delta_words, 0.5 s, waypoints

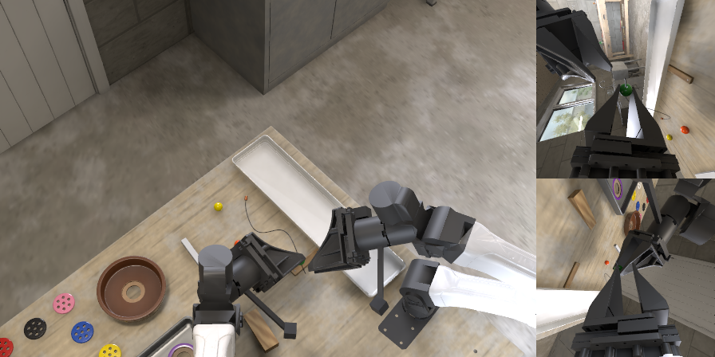R 103 1094 455, -87 49 3, -49 -85 -21, 22. L 70 1124 482, 68 25 69, -37 93 2, 19. Camera 1281, 1 86 51, 100 -1 0

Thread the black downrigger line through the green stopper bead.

R left 2 down 20 away 2 tipaway 0 L right 1 close 10
